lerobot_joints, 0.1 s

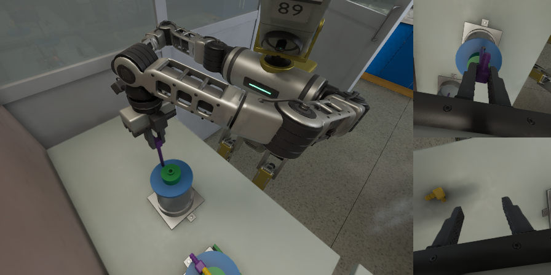R joints 96 99 -101 118 -71 88 25, 270 -375 134, -14 35 -93, 15 93 33, 60. L joints 109 -10 -84 59 -75 101 -24, 433 -107 300, 0 1 -100, -99 10 0, 18. Torso joints 381. Base. Camera 599 187 684, -52 -41 -75, -65 76 4
{"right_j1.pos": 96.1, "right_j2.pos": 99.4, "right_j3.pos": -100.9, "right_j4.pos": 117.6, "right_j5.pos": -71.1, "right_j6.pos": 87.9, "right_j7.pos": 24.5, "right_grip.pos": 55, "left_j1.pos": 108.5, "left_j2.pos": -9.7, "left_j3.pos": -84.5, "left_j4.pos": 59.4, "left_j5.pos": -75.4, "left_j6.pos": 101.4, "left_j7.pos": -24.4, "left_grip.pos": 17, "t1.pos": 381.0, "forward.pos": 0.0, "left.pos": 0.0, "turn_left.pos": 0.0}

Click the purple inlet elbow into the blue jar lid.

{"right_j1.pos": 92.6, "right_j2.pos": 106.5, "right_j3.pos": -103.4, "right_j4.pos": 122.7, "right_j5.pos": -85.5, "right_j6.pos": 82.6, "right_j7.pos": 17.4, "right_grip.pos": 55, "left_j1.pos": 107.9, "left_j2.pos": -9.8, "left_j3.pos": -83.8, "left_j4.pos": 59.4, "left_j5.pos": -76.4, "left_j6.pos": 101.8, "left_j7.pos": -24.3, "left_grip.pos": 0, "t1.pos": 382.2, "forward.pos": -0.1, "left.pos": -0.1, "turn_left.pos": 0.0}
